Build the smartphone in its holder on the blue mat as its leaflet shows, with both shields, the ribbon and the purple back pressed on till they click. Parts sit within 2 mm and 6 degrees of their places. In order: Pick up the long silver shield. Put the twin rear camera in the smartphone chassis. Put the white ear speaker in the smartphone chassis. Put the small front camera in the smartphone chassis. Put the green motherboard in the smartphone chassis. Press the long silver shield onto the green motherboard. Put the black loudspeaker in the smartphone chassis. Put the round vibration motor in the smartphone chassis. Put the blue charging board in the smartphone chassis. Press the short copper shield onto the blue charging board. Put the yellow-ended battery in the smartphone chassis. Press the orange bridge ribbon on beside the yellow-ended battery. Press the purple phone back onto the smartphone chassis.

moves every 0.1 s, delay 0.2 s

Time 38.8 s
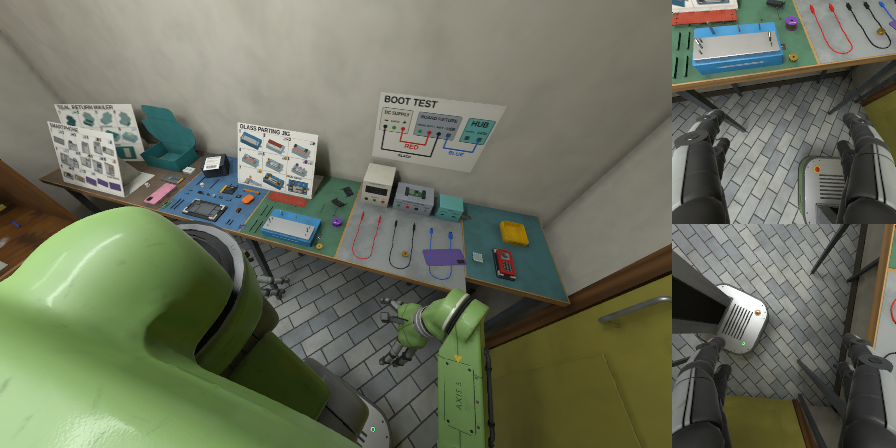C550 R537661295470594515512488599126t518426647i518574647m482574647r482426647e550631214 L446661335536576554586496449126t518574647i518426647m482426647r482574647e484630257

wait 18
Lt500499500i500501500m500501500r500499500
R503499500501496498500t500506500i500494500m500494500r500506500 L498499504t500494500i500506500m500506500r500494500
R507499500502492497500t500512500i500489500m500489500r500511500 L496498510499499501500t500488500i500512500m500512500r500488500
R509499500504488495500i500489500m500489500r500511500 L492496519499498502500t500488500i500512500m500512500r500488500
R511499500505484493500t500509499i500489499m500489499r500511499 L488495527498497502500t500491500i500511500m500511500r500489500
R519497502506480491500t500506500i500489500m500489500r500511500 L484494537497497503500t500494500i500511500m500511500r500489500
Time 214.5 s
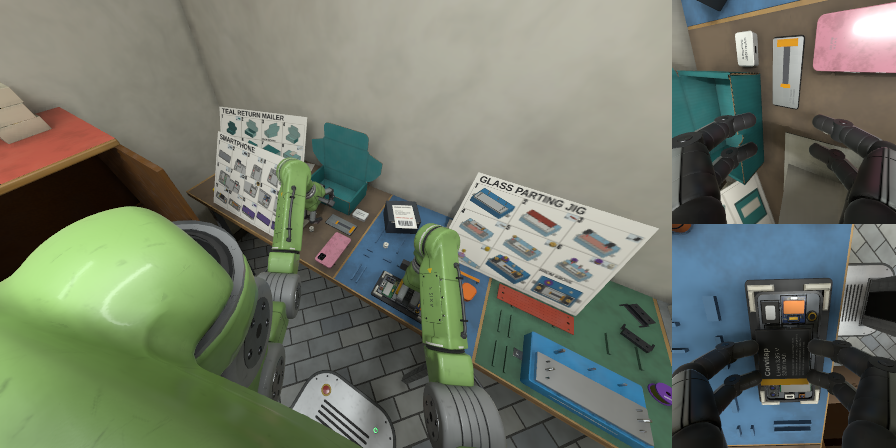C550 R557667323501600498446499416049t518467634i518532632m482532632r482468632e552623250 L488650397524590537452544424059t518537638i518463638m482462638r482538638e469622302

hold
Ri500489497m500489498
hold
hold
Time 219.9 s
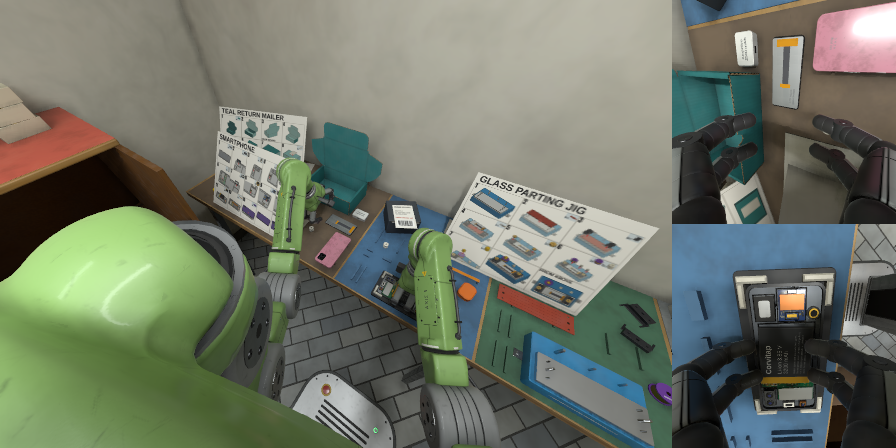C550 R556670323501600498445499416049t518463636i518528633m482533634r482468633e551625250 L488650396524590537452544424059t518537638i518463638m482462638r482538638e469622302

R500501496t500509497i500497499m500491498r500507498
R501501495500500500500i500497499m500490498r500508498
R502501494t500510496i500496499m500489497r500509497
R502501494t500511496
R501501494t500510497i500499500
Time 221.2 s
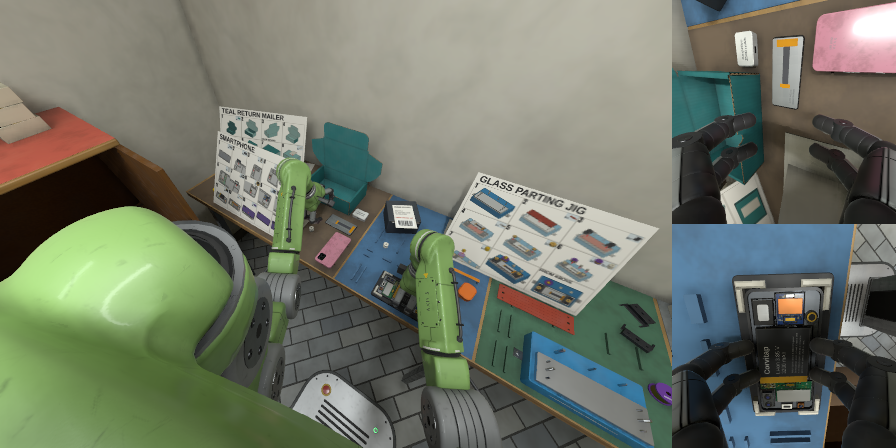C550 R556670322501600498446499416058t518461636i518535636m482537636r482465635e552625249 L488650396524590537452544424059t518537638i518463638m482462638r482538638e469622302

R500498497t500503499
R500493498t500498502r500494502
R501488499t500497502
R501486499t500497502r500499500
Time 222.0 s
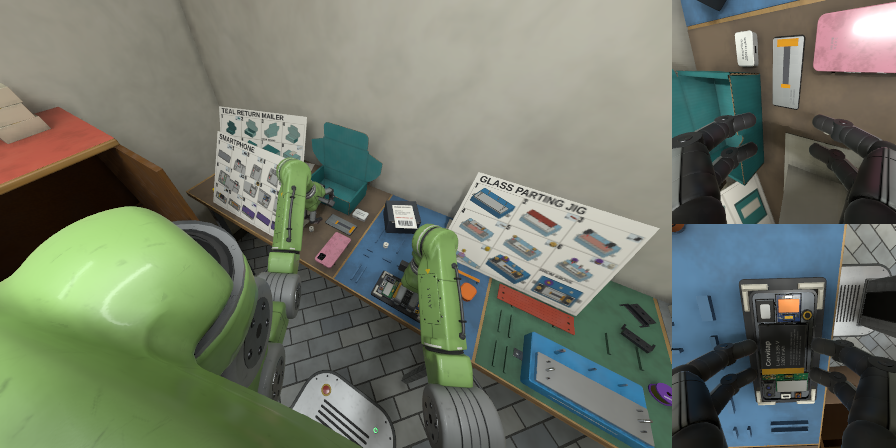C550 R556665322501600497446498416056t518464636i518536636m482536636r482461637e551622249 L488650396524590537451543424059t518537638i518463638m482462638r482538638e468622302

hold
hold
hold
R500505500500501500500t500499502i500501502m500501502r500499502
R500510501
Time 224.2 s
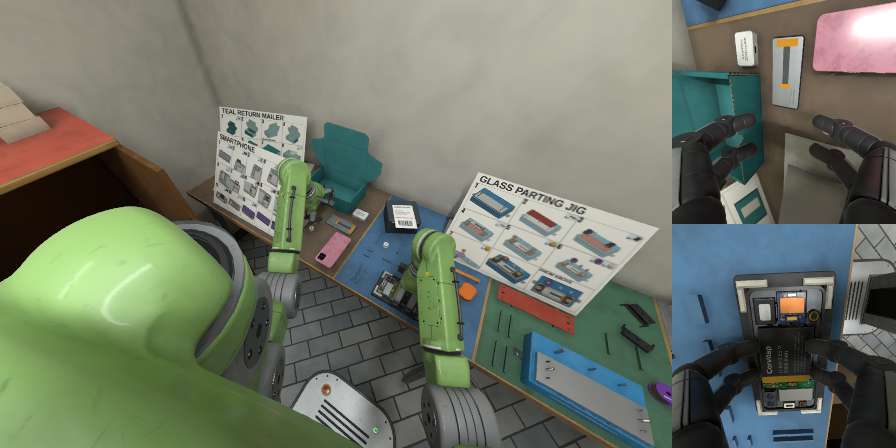C550 R557670323500600498445499417045t518468636i518529634m482537637r482464637e552625249 L488650397524590537452544424059t518537638i518463638m482462638r482538638e469622302

R499502496499499499500
R499502496t500501499i500499498m500492496r500508496
R498502495t500503497i500498497m500494496r500510496
Rt500504497i500497498m500494497r500511496
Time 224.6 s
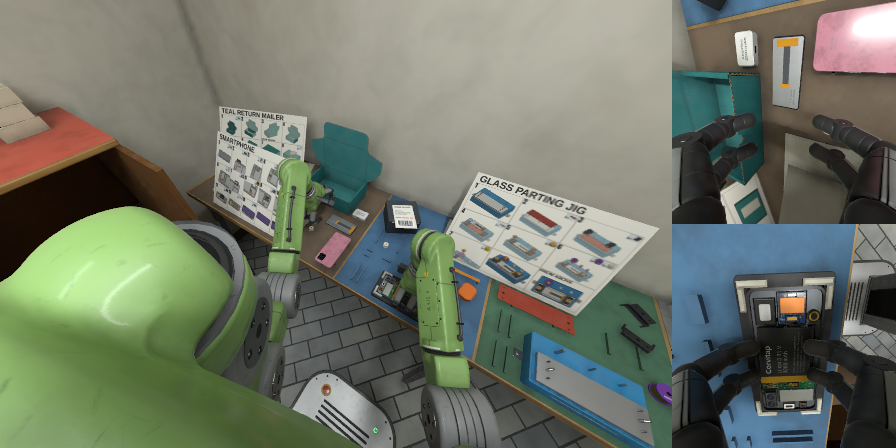C550 R556670323501600498445499416043t518468635i518527632m482533635r482464636e552625249 L488650396524590537451543424059t518537638i518463638m482462638r482538638e468622302

R499501496t500504498i500498499m500495498r500510497
Rt500501501i500500501m500498500r500504500
Rt500500501i500502501m500500501r500500501
Rt500498503i500504501m500501503r500499502
Rt500498504i500504501m500503505r500498504
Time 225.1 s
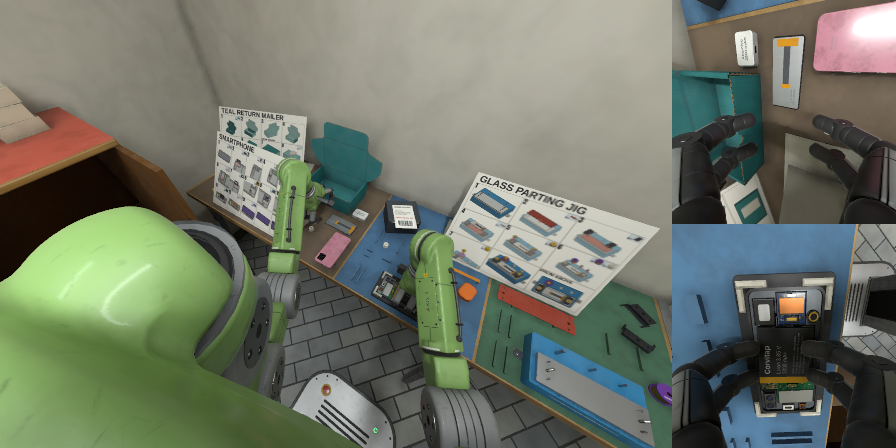C550 R556670322501600498445499416040t518468633i518525629m482532634r482463635e551625248 L487650396524590536451543424059t518537638i518463638m482462638r482538638e468622301

Rt500499503m500502503
hold
hold
Rt500500499m500502501r500499502
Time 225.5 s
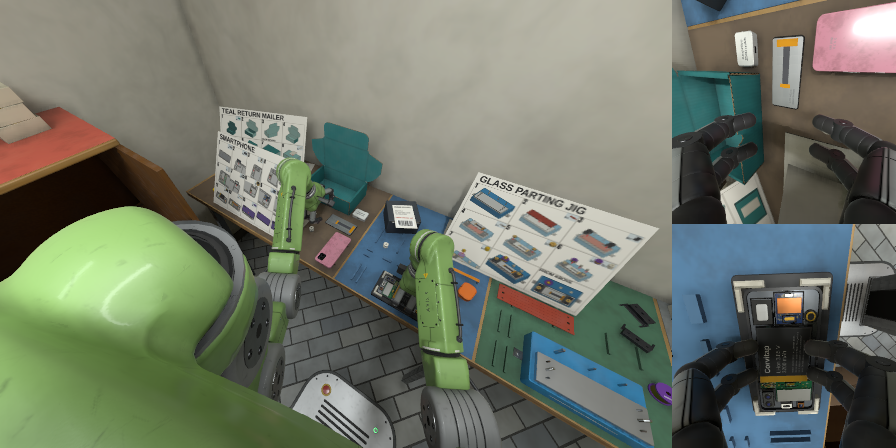C550 R556670322501600498446499416046t518466637i518528631m482533637r482461637e552625249 L488650396524590537452544424059t518537638i518463638m482462638r482538638e469622302

hold
Rt500500499r500499503
R500500498r500498503
R500497498m500502501
R500492498m500501500
R500488498m500498498
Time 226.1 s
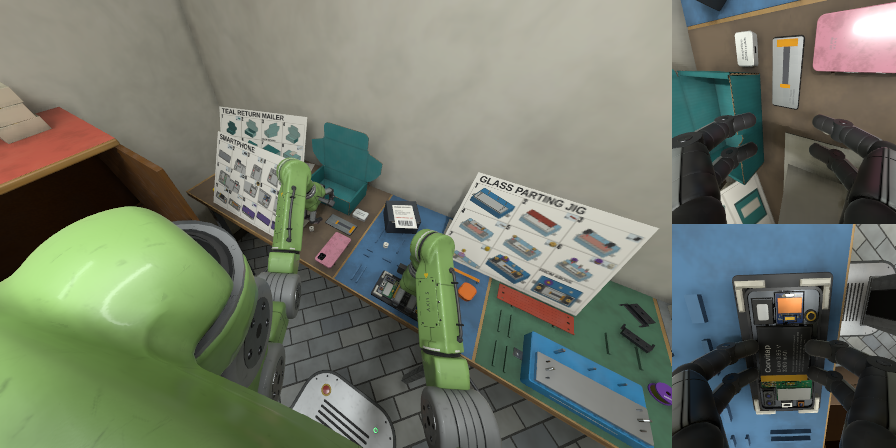C550 R556669323501600499445499416046t518467636i518529631m482534638r482462639e552625249 L488650397524590537452544424059t518537638i518463638m482462638r482538638e469622302

R500486498t500499500i500503500m500499497r500501498
R500489498t500498500i500507505m500500498r500504496
R500493499m500502499r500504496
Rr500502497
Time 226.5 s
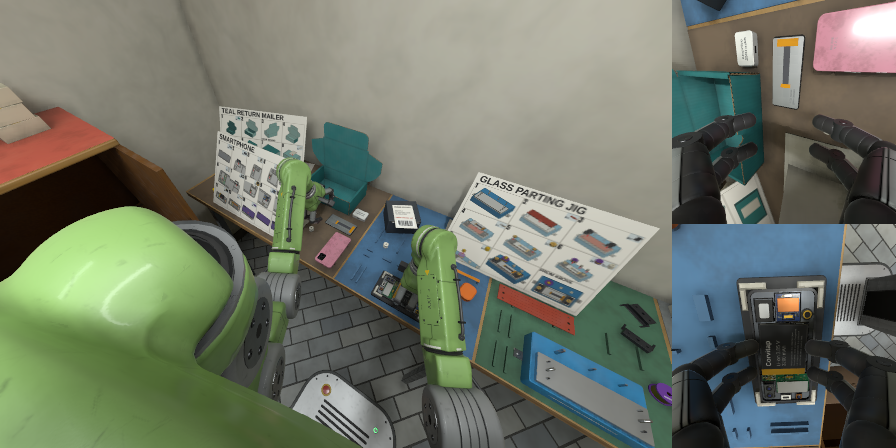C550 R556666322501600498446498416047t518467636i518529631m482533637r482460640e551623249 L488650396524590537451543424059t518537638i518463638m482462638r482538638e468622302

Rt500499500
Rm500501500
hold
hold
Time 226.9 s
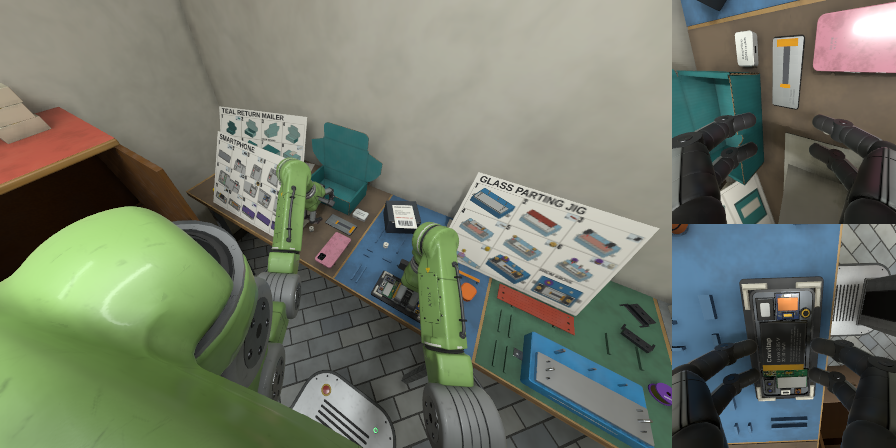C550 R556664322501600497446498416055t518464636i518536636m482535636r482464636e551622249 L488650396524590537452543424059t518537638i518463638m482462638r482538638e469622302

R501503499500500501500t500503495i500496495m500497495r500504495
R502506500499500502500t500503498i500496499m500497499r500504499
R503509501498500503500t500501499i500498498m500499498r500502498
R503509501t500501499m500499500r500501500
R503508501499499502500t500502501i500495498m500495498r500505498
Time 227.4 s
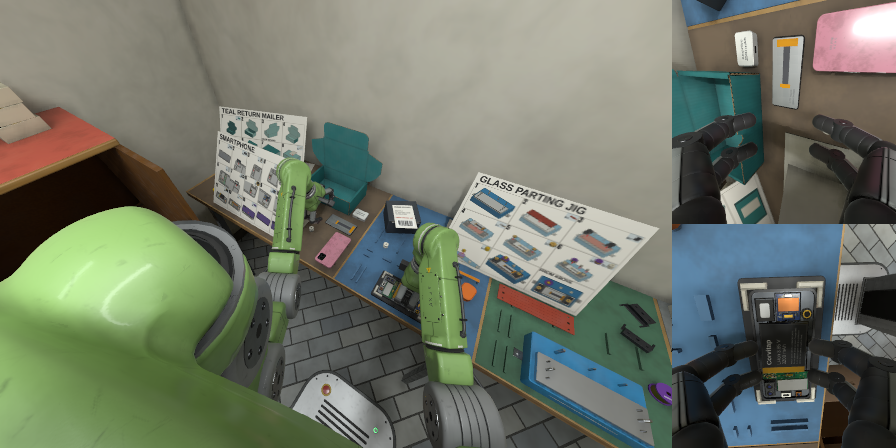C550 R556666323499600496446496416050t518467633i518533633m482533634r482467634e552622250 L488650396524590537452544424059t518537638i518463638m482462638r482538638e469622302

R502506500499499502500t500499500i500499497m500499497r500501497
R501505500t500501499i500500499m500501500r500499500
R500506499t500503498i500497499m500497499r500503499
R500504499t500501498i500501499m500501499r500499499
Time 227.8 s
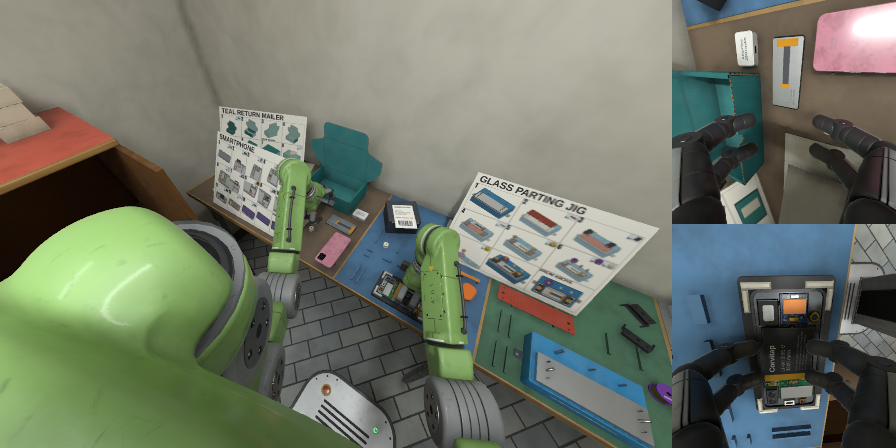C550 R557669323496600494447493416047t518467634i518530631m482530632r482470632e553623251 L488650396524590537452543424059t518537638i518463638m482462638r482538638e468622302

R500502498i500501499
R500501497t500498500
hold
R499500497t500499500
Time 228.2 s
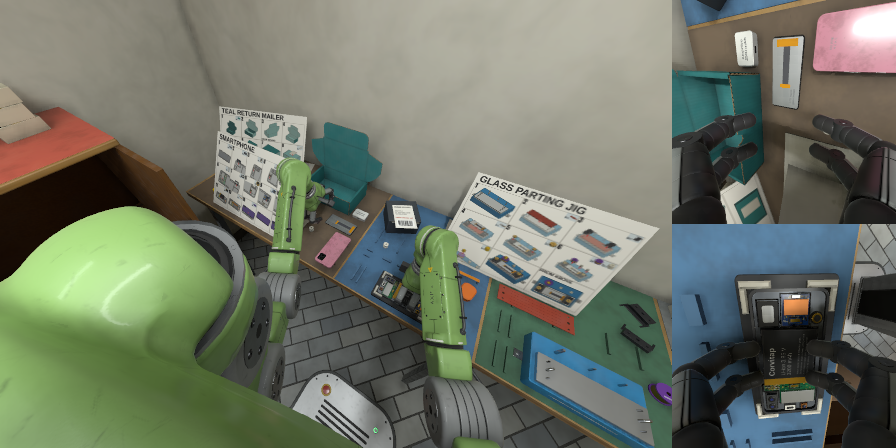C550 R557671323496600494447493416047t518468631i518531631m482532631r482469631e553624251 L488650396524590537452544424059t518537638i518463638m482462638r482538638e469622302

hold
R498500497
Rt501500499
R499500498
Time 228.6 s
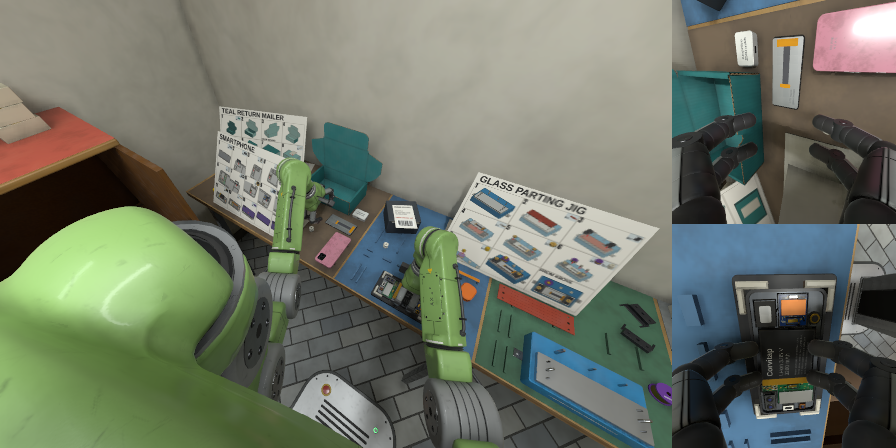C550 R557671323496600494447493416048t518467631i518532631m482532631r482468631e553624251 L488650396524590537452543424059t518537638i518463638m482462638r482538638e469622302

hold
R500498499
R500495499t499501500
R500491498502500499500
R500487497504500498500
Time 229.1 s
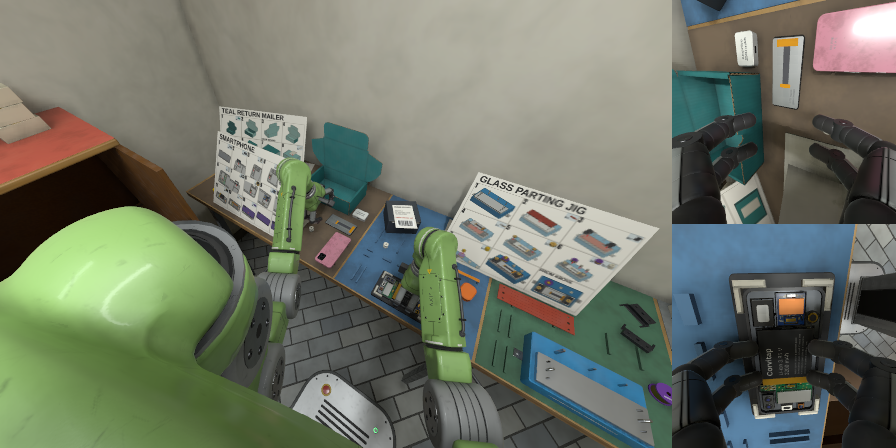C550 R556670322496600494447493416048t519467630i518532631m482532631r482468630e553624251 L488650396524590537452543424059t518537638i518463638m482462638r482538638e469622302

R500486496505500497500
R499488497504500497500
R499493498
hold
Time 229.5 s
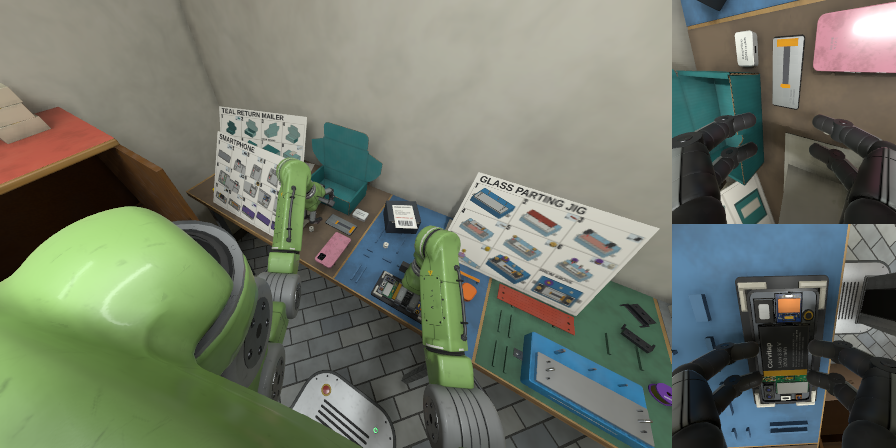C550 R556666322499600498446498416048t518468630i518532631m482532631r482468630e552624248 L488650396524590537451543424059t518537638i518463638m482462638r482538638e468622302

hold
hold
hold
hold
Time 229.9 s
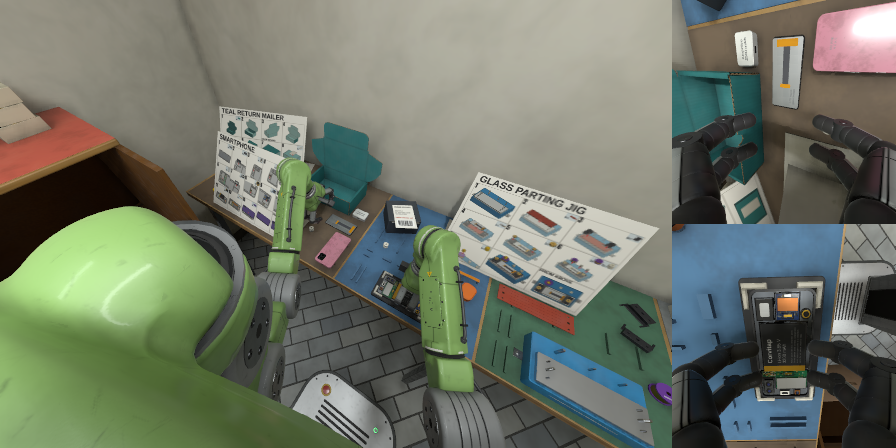C550 R556665322500600500446500416048t518468630i518532631m482532631r482468630e552623248 L488650396524590537452543424059t518537638i518463638m482462638r482538638e469622302

R506496501500500499500t500505500i500494500m500494500r500505500
R512493505499500498500t500510500i500489500m500489500r500511500
R521491510498500497500t500512500i500488500m500488500r500512500
R529491514497500496500t500511500i500488500m500488500r500512500
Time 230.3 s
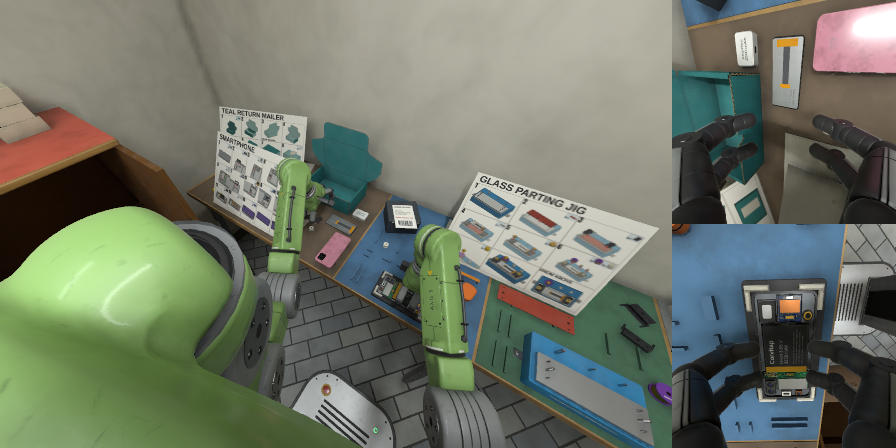C550 R558663323501600499446500416039t518473630i518528631m482528631r482472630e552622249 L488650396524590537452544424059t518537638i518463638m482462638r482538638e469622302

R538492518496500493500t500508500i500495500m500495500r500505500
R544495521495500491500t500505500i500495500m500495500r500505500
R547498523495500490500t500494500i500498499m500498499r500502499
R547499524495500490500t500497499i500493498m500493498r500507498
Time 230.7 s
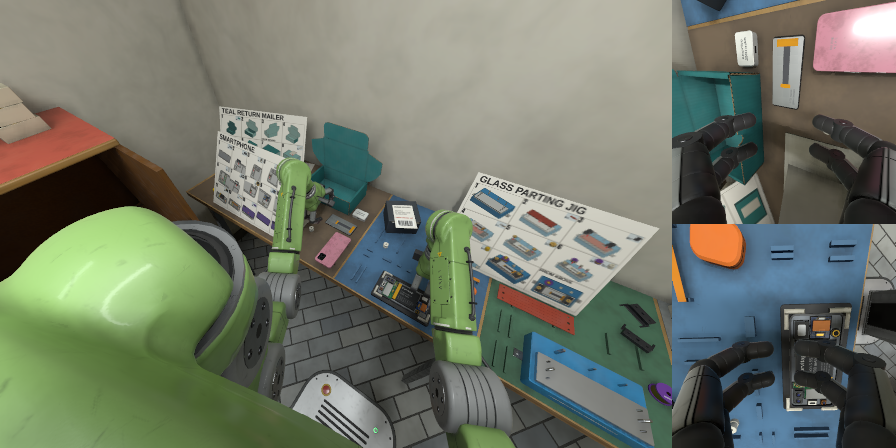C550 R570661329508599494446499416018t518484630i518518631m482518631r482482631e555617256 L488650396524590537452544424059t518537638i518463638m482462638r482538638e469622302

R547500523495500490500t500501500i500498500m500498500r500502500
R545501522495500490500t500503500i500498500m500498500r500502500
R539504519497500492500t500505499i500495498m500495498r500504498
R531506515498500494500t500500501i500500501m500500501r500499500
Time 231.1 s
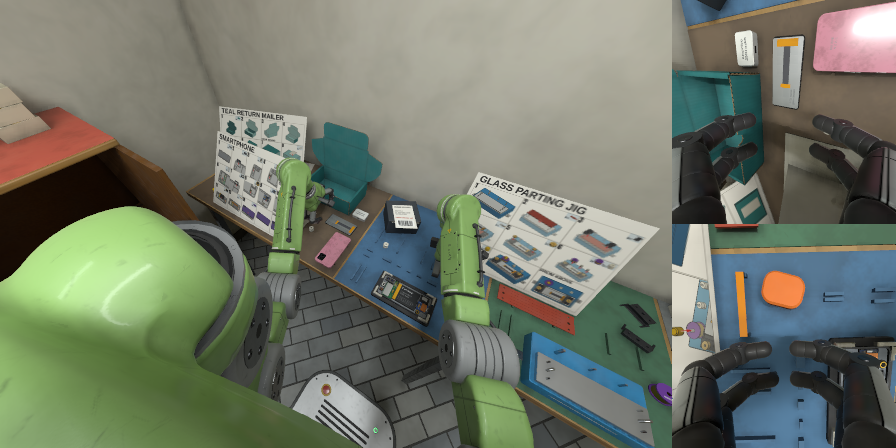C550 R590661339521597485446499416015t518482630i518513630m482514630r482486630e561610271 L488650396524590537452544424059t518537638i518463638m482462638r482538638e468622302

R522506509499500496500t500502499i500497499m500497499r500503499
R514505505500499497500t500501501i500503502m500503502r500498502
R506503502
Ri500503501m500503501
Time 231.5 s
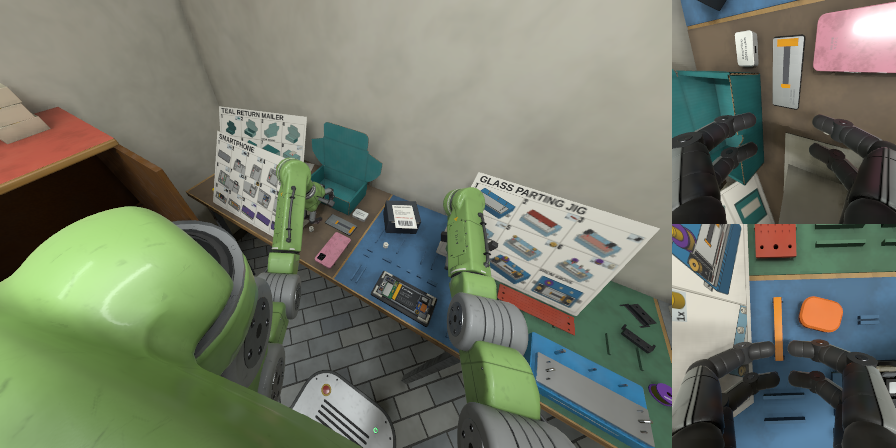C550 R602663344527594481446499416011t518484630i518512630m482512630r482488629e565604281 L487650396524590537451543424059t518537638i518463638m482462638r482538638e468622301

hold
Rr500499500
hold
hold
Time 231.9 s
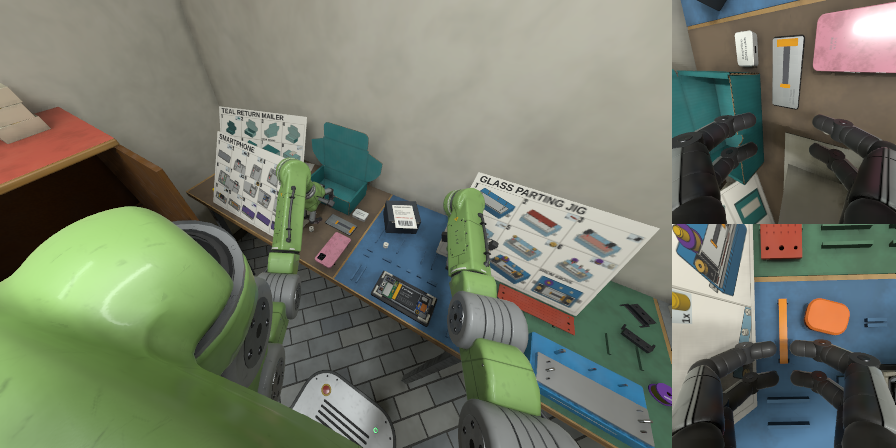C550 R603664345529594482446500416013t518485631i518514631m482514631r482486631e566604282 L487650396524590537452544424059t518537638i518463638m482462638r482538638e468622301

R502506497
R504511496
R504514495
R503512496
R503511496
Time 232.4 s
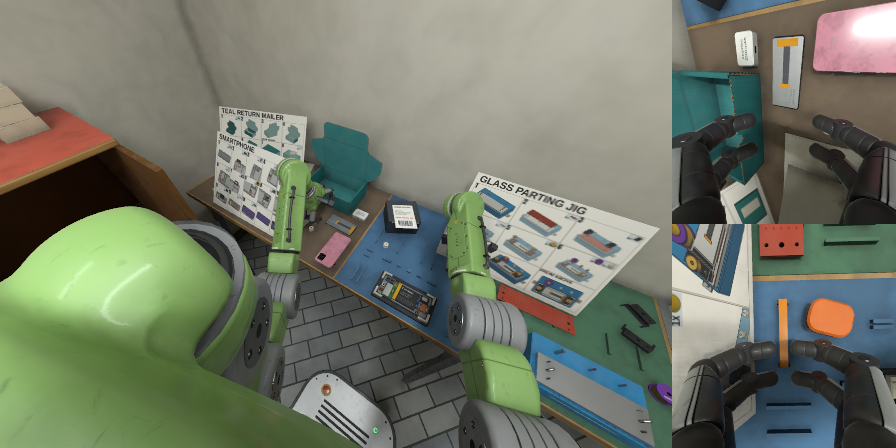C550 R604667345529594482446500416013t518485631i518514631m482515631r482486630e566606281 L487650396524590537452544424059t518537638i518463638m482462638r482538638e468622301

R503508497
R502504498
hold
hold
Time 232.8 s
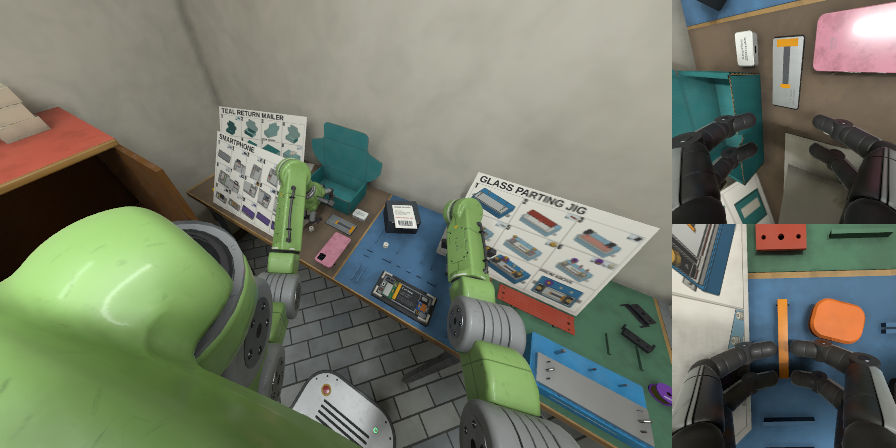C550 R605671344529594482446500416013t518485631i518514631m482515631r482486630e567608281 L487650396524590537452544424059t518537638i518463638m482462638r482538638e468622301

Rt500503500i500497500m500497500r500503500
Rt500505500i500495500m500495500r500505500
Rt500505500i500495500m500495500
Rt500504500i500495500m500500499r500505500
Rt500504500i500495500m500500499r500505500
Ri500495500r500500499
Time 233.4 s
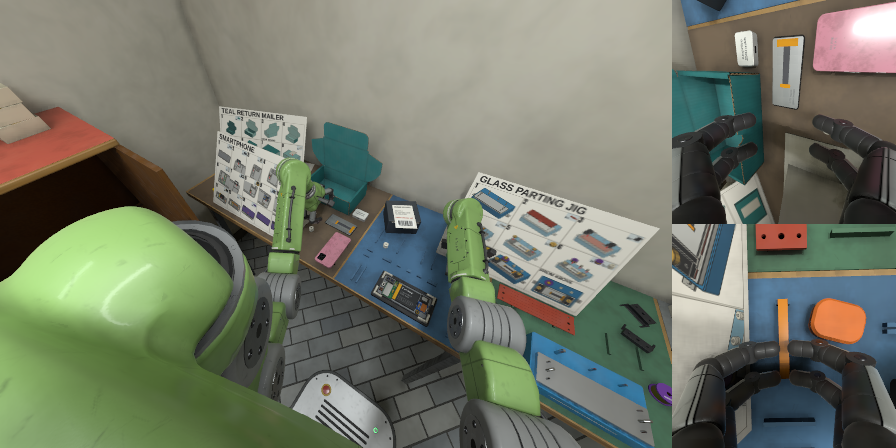C550 R605671344529594482446500416005t518490631i518511631m482513631r482489631e567608281 L487650396524590537452544424059t518537638i518463638m482462638r482538638e468622302

R500500498t500504500i500496500r500499500
Rt500500499i500498499m500497499r500503499
Rt500500498i500498497m500496498r500505498
R500496498
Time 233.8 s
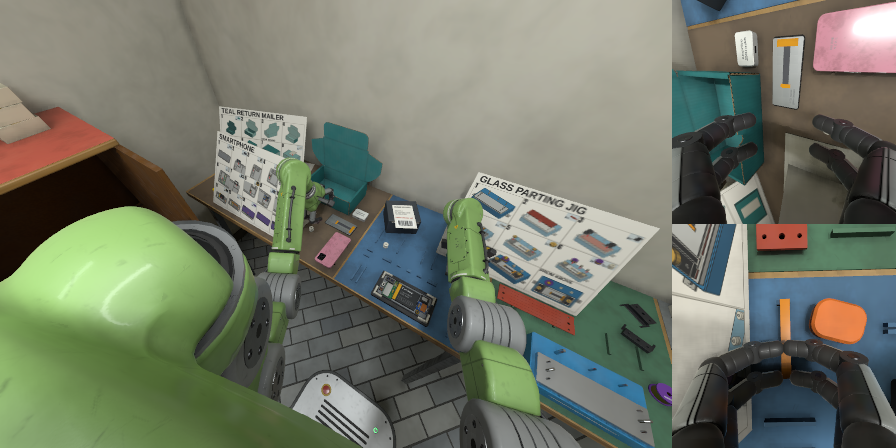C550 R605671344529594482446500416000t518493631i518507632m482513631r482490630e567608280 L487650396524590537451543424059t518537638i518463638m482462638r482538638e468622301

R500493498i500498498
R500489499
R500487499
R500487498
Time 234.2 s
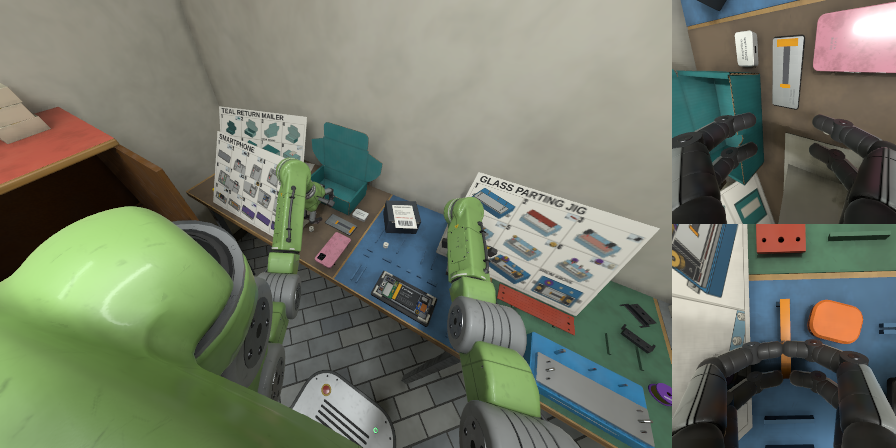C550 R605670344529594482446500416000t518492630i518506630m482513631r482491631e567608280 L487650396524590537452543424059t518537638i518463638m482462638r482538638e468622301

R500488498
R500492498
hold
hold
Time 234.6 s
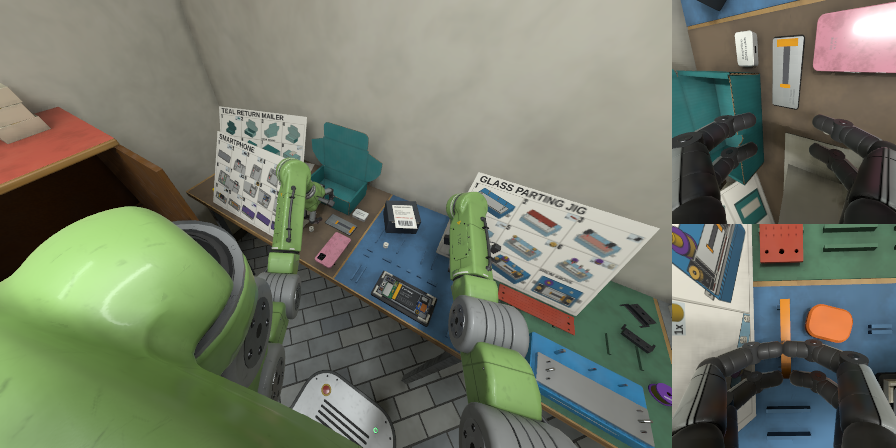C550 R605665344529594482446500416000t518492630i518506630m482513631r482491631e567606280 L487650396524590537452544424059t518537638i518463638m482462638r482538638e468622302

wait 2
R495496496
R488492494
R478490490
R470491488
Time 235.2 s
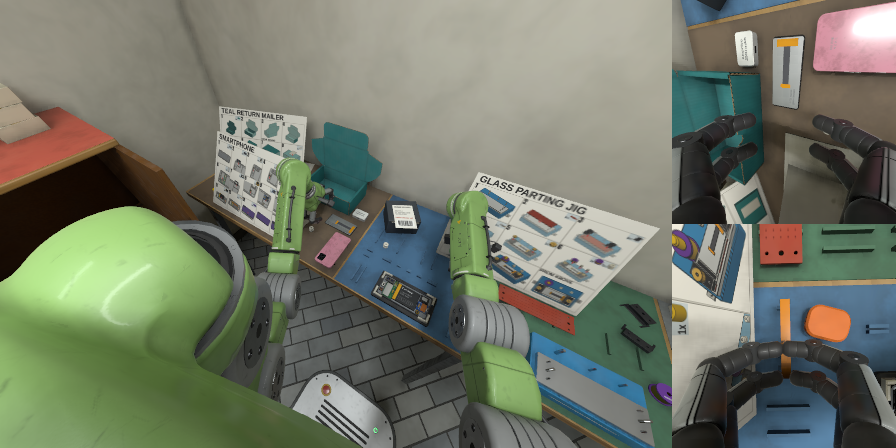C550 R604664344529594482446500416000t518492630i518506630m482513631r482491631e566606280 L487650396524590537451543424059t518537638i518463638m482462638r482538638e468622301

R461494484
R454496482
R450498480499500500500
R450499480
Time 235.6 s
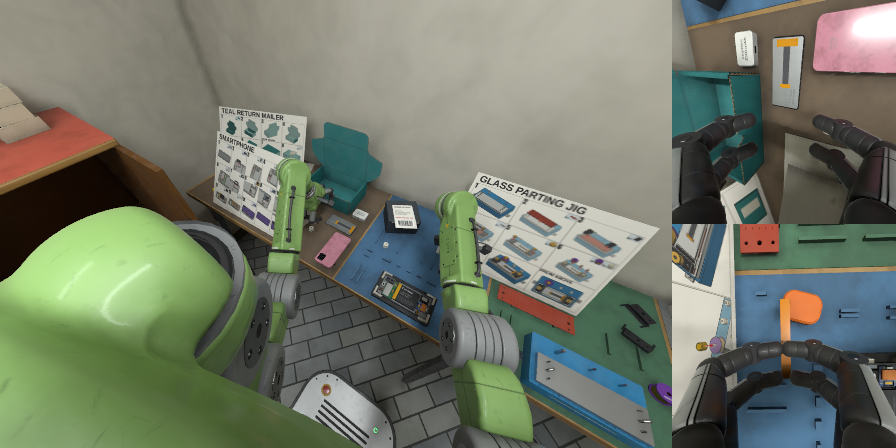C550 R592661339529594482447501415000t518492630i518506630m482513631r482491631e560609274 L487650396524590537451543424059t518537638i518463638m482462638r482538638e468622302

R450500480
R450501481498501500500e480497486 Le500501501
R452505481
R457508483499500500500
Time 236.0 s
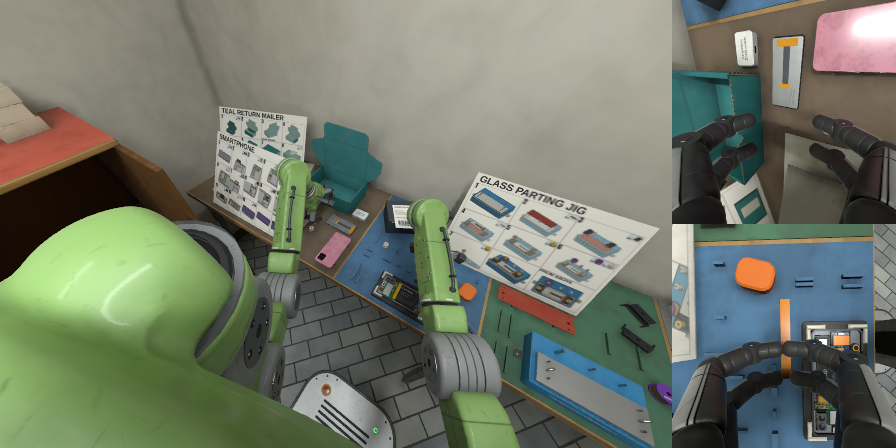C550 R572660332529594483447501415000t518492630i518506630m482513631r482491631e551612266 L488650396524590537452543424059t518537638i518463638m482462638r482538638e469622302

R467513486
R477515490
R487515494
R494512497
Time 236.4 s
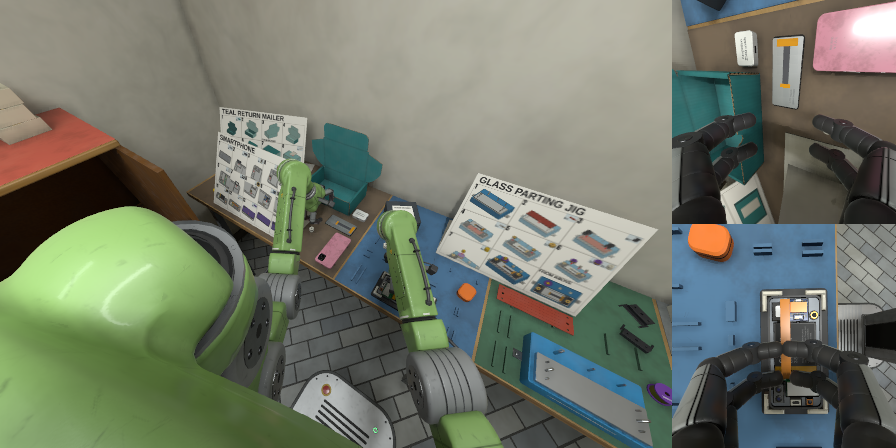C550 R555664326530594482447501415000t518492630i518506630m482513631r482491631e545614261 L488651396524590537452543424059t518537638i518463638m482462638r482538638e469623302

R497507498
R499502498
hold
hold
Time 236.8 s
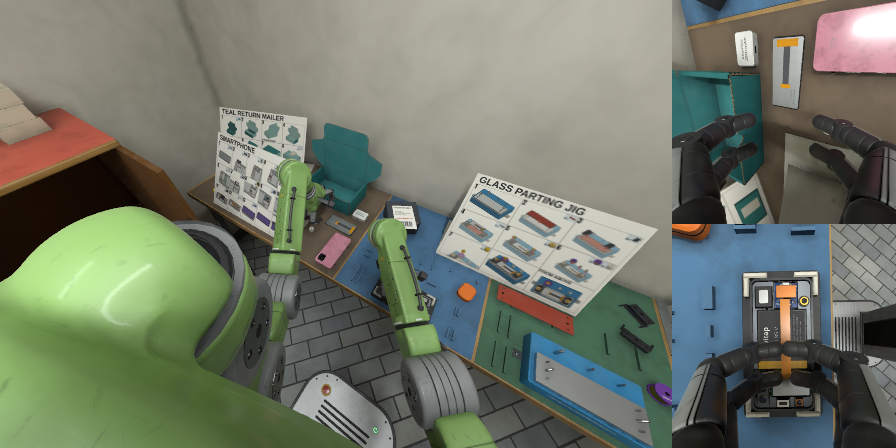C550 R551670324530594481447500415000t518492630i518506630m482513631r482491631e543617260 L488651396524590537451543424059t518537638i518463638m482462638r482538638e469623302

hold
hold
R500501498499500499500
R500502498
R500502498499500499500
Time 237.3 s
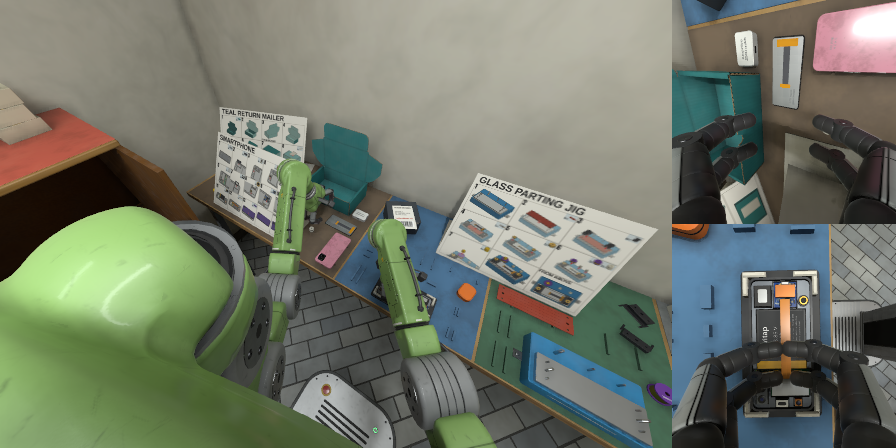C550 R551670324530594481447500415000t518492630i518506630m482513631r482491631e543617260 L488651396524590537452544424059t518537638i518463638m482462638r482538638e469623302

R500501499
Rr500504498
hold
Rt500499500i500501500m500497499r500502499
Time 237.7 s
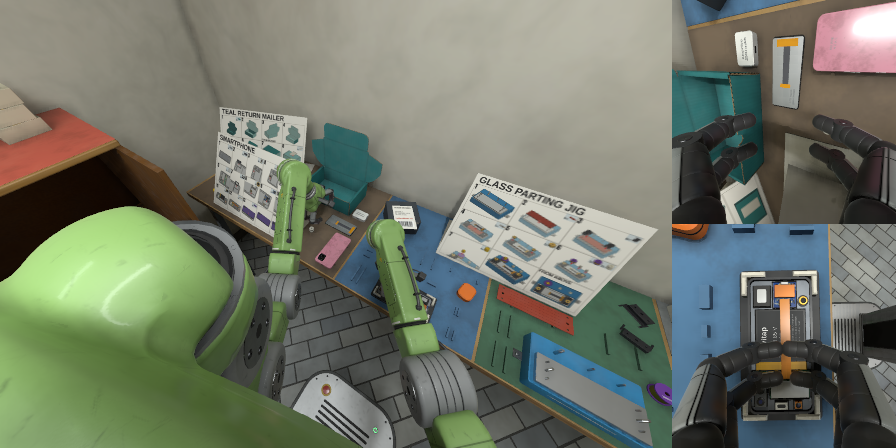C550 R551670324531593480447499415000t518492630i518506630m482514631r482491631e543617260 L488651396524590537452544424059t518537638i518463638m482462638r482538638e469623302

Rt500496501i500505501m500499500r500498500
Rt500494501i500508501m500501500r500495500
Rr500495500
Rm500501500r500495500
Rm500501501
R500497499r500499500
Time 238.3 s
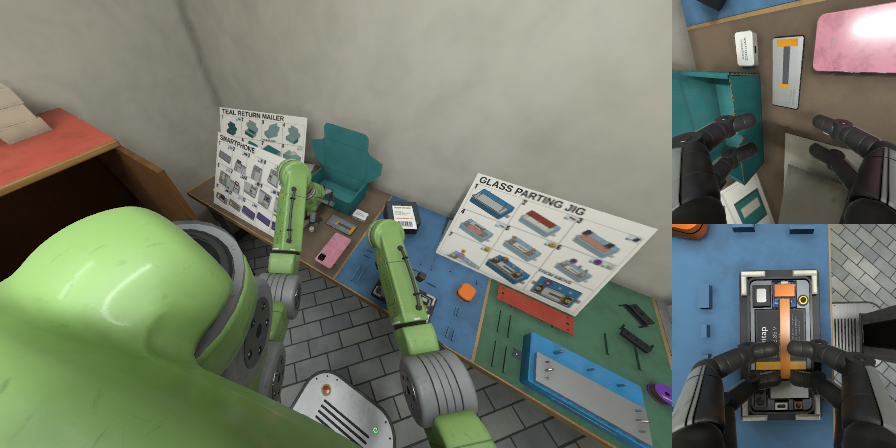C550 R551671324531593480447499415009t518487631i518512630m482513630r482488630e543617260 L488651396524590537452544424059t518537638i518463638m482462638r482538638e469623302

R499494499
R498491500r500501500
R497492501
R498495500
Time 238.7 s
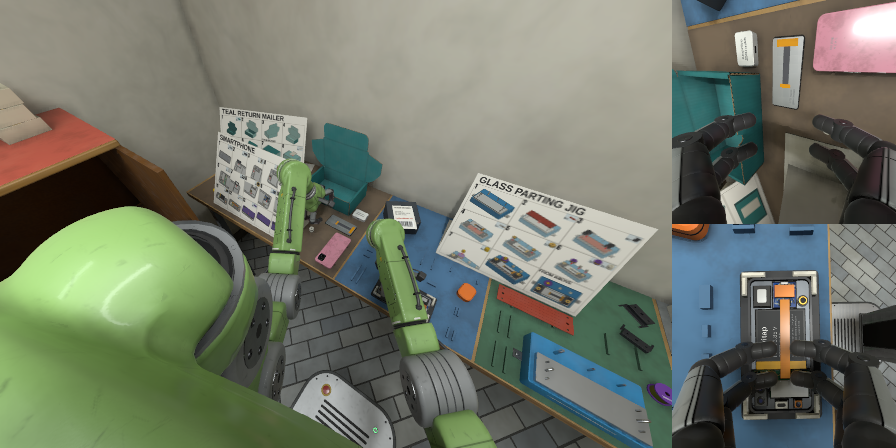C550 R551670324531593480447499415012t518486631i518514631m482514631r482485630e543616260 L488651396524590537452543424059t518537638i518463638m482462638r482538638e469623302

hold
hold
hold
hold
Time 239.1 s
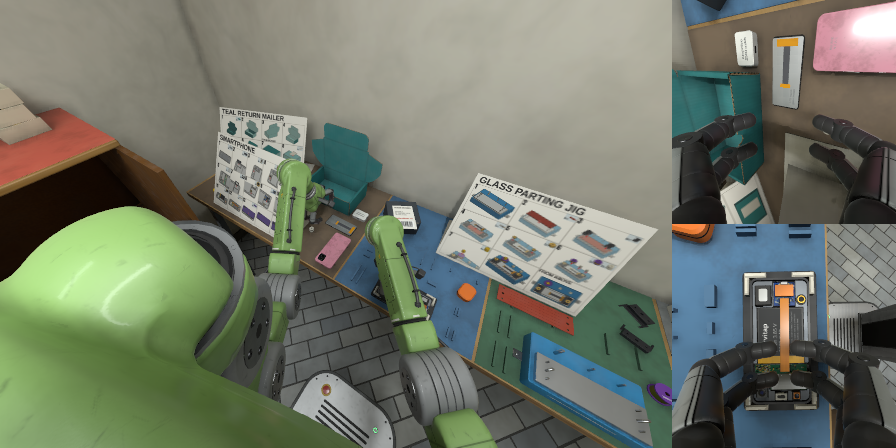C550 R550668324531593480447499415012t518486631i518514631m482514631r482486630e542615261 L488651396524590537452543424059t518537638i518463638m482462638r482538638e469623302

R505499496i500499500m500499500
R509500493t500503499i500496498m500496498r500503499
R513501489t500502500i500498500m500497500r500502500
R515501488i500498499m500498499
R516501487t500502498i500496498m500496498r500504498
R516501488t501500500i500499500m500499500r500501500
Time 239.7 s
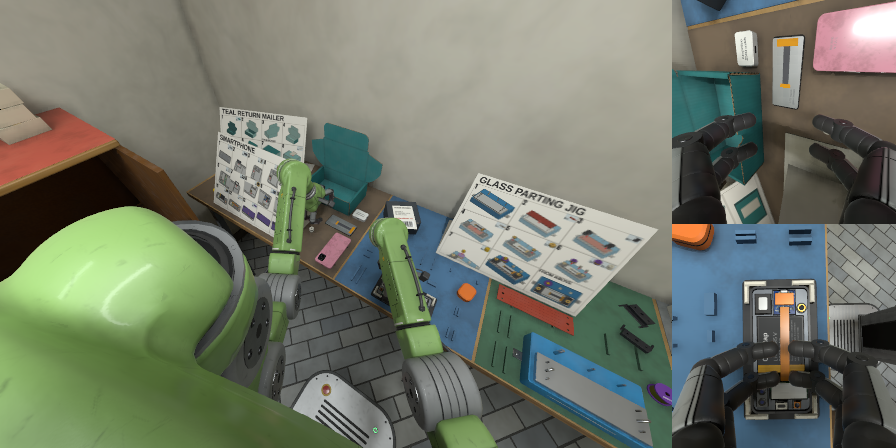C550 R553668322531593480447499415008t518488630i518512630m482512630r482488630e544616258 L488651396524590537452543424059t518537638i518463638m482462638r482538638e469623302

R512501490t500502499i500497499m500497499r500503499
R509500493t500501502i500501502m500501502r500500502
R505502495t500501500i500499500m500499500r500501500
R502503498t500500501i500501501m500501501r500499501
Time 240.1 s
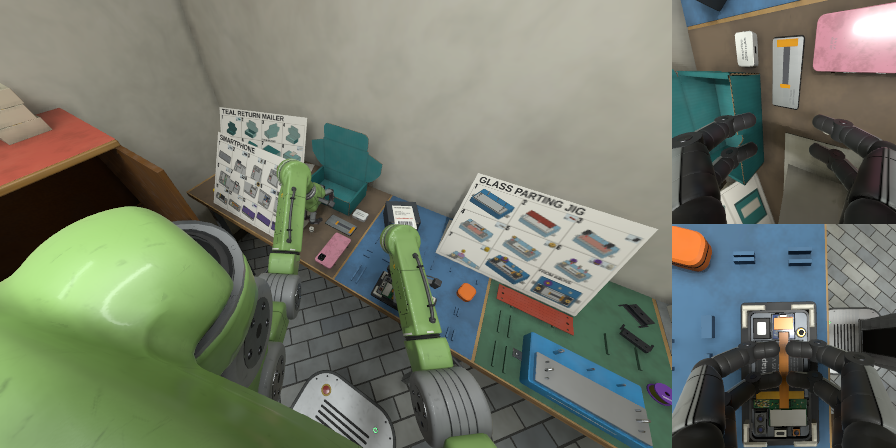C550 R559669318531593480447499415004t518489630i518509629m482509629r482490629e547617253 L488651396524590537451544424059t518537638i518463638m482462638r482538638e469623302

R500504499
R500503499i500501501
R500503498m500501501
R500503498r500499501
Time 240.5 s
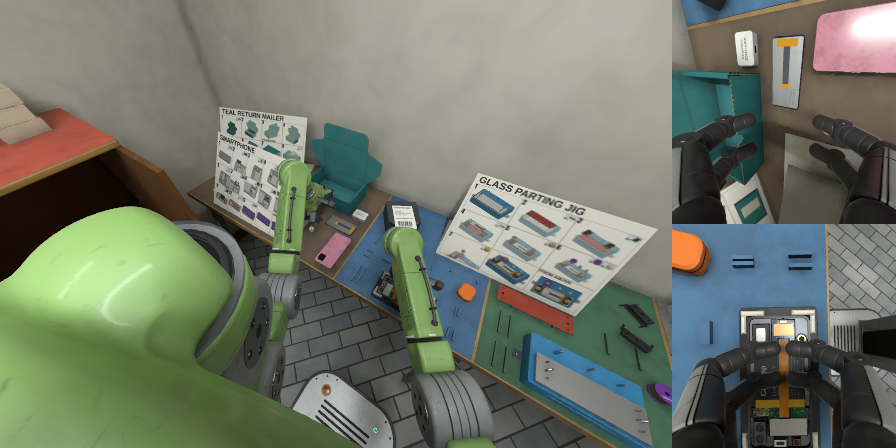C550 R560670317531593480447499415004t518490630i518510630m482510630r482490630e547618253 L488651396524590537452544424059t518537638i518463638m482462638r482538638e469623302

hold
R500502499m500502502r500499502
R500498499
R499494499r500498502
R498490500m500502502r500498502
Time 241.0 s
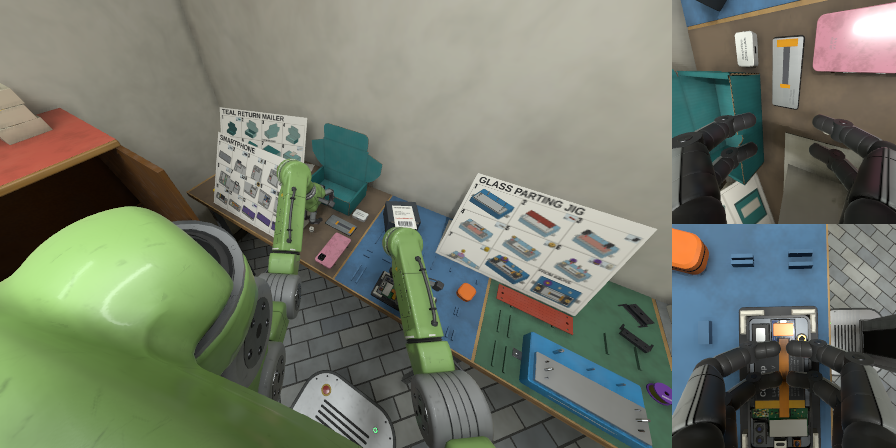C550 R560670318531593480447500415005t518490631i518510631m482510630r482490630e547618254 L488651397524590537452544424059t518537638i518463638m482462638r482538638e469623302

R496489501m500500499r500499500
R497492501r500500499
Rm500499499r500501499
hold
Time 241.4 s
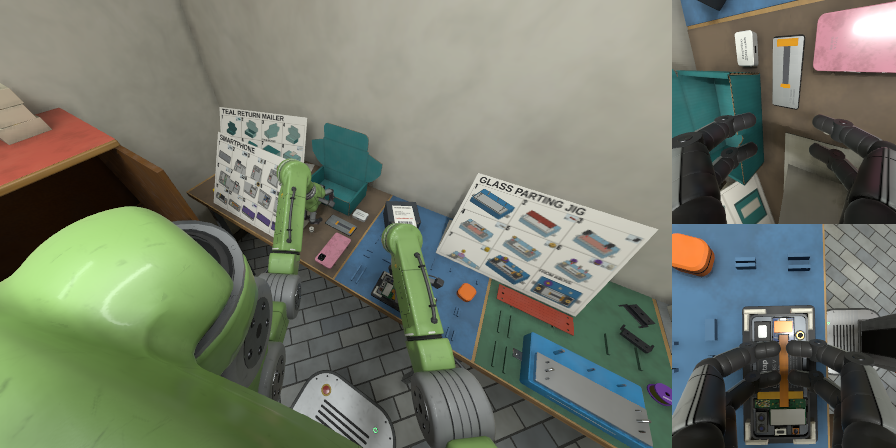C550 R559666318531593480447499415005t518489631i518510631m482511631r482489631e546616254 L488651396524590537452543424059t518537638i518463638m482462638r482538638e469623302

hold
R504494497502504499500t500497500i500503500m500503500r500497500
R507487495504509498500t500492500i500509500m500508500r500492500
R512478492507514497500t500486500i500514500m500514500r500486500
R518471489509519496500t500483501i500517500m500517500r500483500
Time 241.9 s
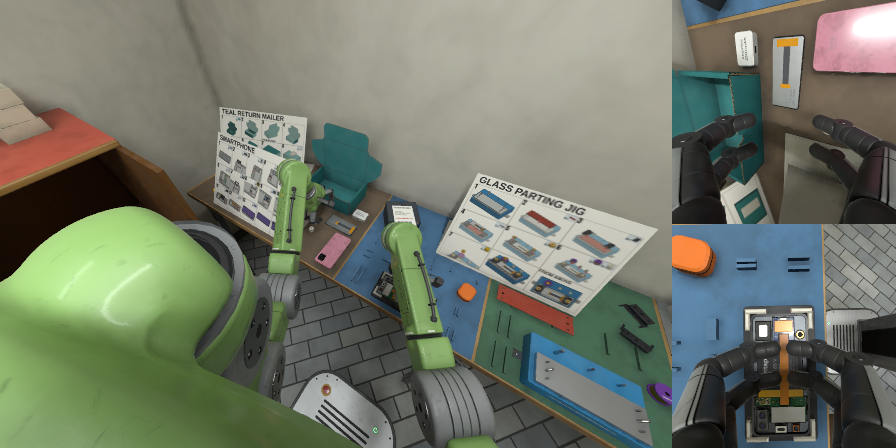C550 R559666318531593480445500416005t518489631i518511631m482511631r482489631e546615254 L488651396524590537452543424059t518537638i518463638m482462638r482538638e469623302

R527465486511523495500t500483504i500519505m500519505r500481505
R535463483511525495500t500485509i500519512m500519512r500481512
R543470479511526495500t500487512i500515513m500512512r500486513e512487482 Le500501501
R549479476511526495500m500508509e512497481
